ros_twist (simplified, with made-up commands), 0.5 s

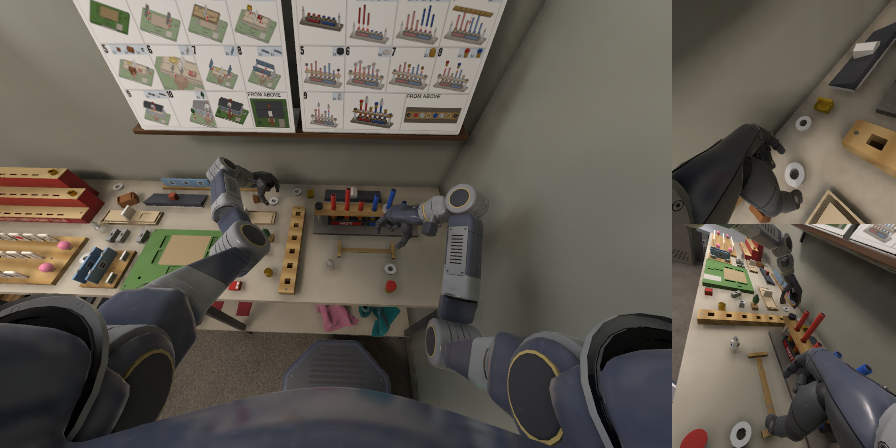R 448 -143 124, -18 16 -97, 63 77 1, 38, tips 15 10 124, 15 83 125, 6 44 74, -10 40 66, -22 39 59. L 672 270 38, -4 -9 -99, -92 38 0, 38, tips 15 -11 124, 15 -83 125, 6 -44 74, -10 -40 66, -21 -39 60. Base. Camera 105 2 700, 56 2 -83, 3 -100 0

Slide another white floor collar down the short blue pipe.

right_twist: {linear: {x: -0.089, y: -0.043, z: -0.157}, angular: {x: -0.04, y: -0.06, z: 0.54}}
right_gripper: {position: 0.038}
right_thumb: {thumb_x: 0.000, thumb_y: 0.000, thumb_z: 0.000}
right_index: {index_x: 0.000, index_y: 0.000, index_z: 0.000}
right_middle: {middle_x: 0.000, middle_y: 0.000, middle_z: 0.000}
right_ring: {ring_x: 0.000, ring_y: 0.000, ring_z: 0.000}
right_little: {little_x: 0.000, little_y: 0.000, little_z: 0.000}
left_twist: {linear: {x: 0.000, y: 0.000, z: 0.000}, angular: {x: 0.00, y: 0.00, z: 0.00}}
left_gripper: {position: 0.038}
left_thumb: {thumb_x: 0.000, thumb_y: 0.000, thumb_z: 0.000}
left_index: {index_x: 0.000, index_y: 0.000, index_z: 0.000}
left_middle: {middle_x: 0.000, middle_y: 0.000, middle_z: 0.000}
left_ring: {ring_x: 0.000, ring_y: 0.000, ring_z: 0.000}
left_little: {little_x: 0.000, little_y: 0.000, little_z: 0.000}
cmd_vel: {linear: {x: 0.000, y: 0.000}, angular: {z: 0.000}}
